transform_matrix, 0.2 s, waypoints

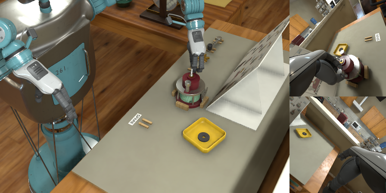R 432 -305 316, 0 0 -100, 100 0 0, 96, tips 15 -12 123, 21 106 124, 4 106 125. L 558 235 134, 1 0 -100, -72 69 -1, 13, tips 16 -32 124, 24 -60 125, 5 -61 125. Base. Camera 993 -702 944, -42 60 -68, 83 55 -3
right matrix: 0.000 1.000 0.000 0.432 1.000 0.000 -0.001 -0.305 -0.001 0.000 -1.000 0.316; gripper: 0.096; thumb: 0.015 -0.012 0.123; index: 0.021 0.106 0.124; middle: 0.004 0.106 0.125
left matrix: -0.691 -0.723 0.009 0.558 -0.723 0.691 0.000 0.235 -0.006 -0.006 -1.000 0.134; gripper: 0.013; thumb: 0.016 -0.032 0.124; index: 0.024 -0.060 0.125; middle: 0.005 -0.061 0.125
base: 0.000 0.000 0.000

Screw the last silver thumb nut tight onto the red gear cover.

right matrix: 0.000 1.000 0.000 0.433 1.000 0.000 -0.001 -0.305 -0.001 0.000 -1.000 0.316
left matrix: -0.497 -0.868 0.000 0.558 -0.868 0.497 -0.002 0.234 0.002 -0.001 -1.000 0.135; gripper: 0.014; thumb: 0.016 -0.031 0.124; index: 0.024 -0.061 0.125; middle: 0.005 -0.062 0.125
